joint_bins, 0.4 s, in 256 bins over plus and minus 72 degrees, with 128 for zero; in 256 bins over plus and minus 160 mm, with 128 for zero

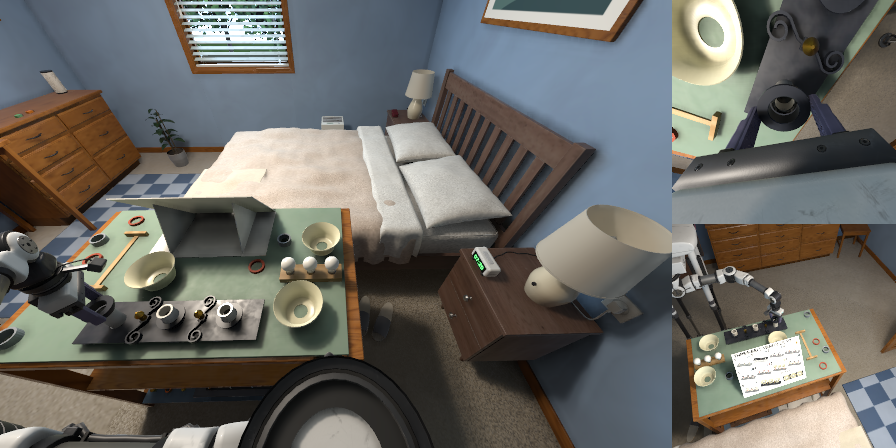R joints -97 93 96 62 85 86 86, 501 598 114, 0 -1 -100, -76 -64 0, 67. Torso joints 664. Base. Head 0 45. Camera 251 0 658, 71 0 -71, 0 -100 0

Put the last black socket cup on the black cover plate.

128 124 131 127 130 124 128 133 128 128 128 128 128 128
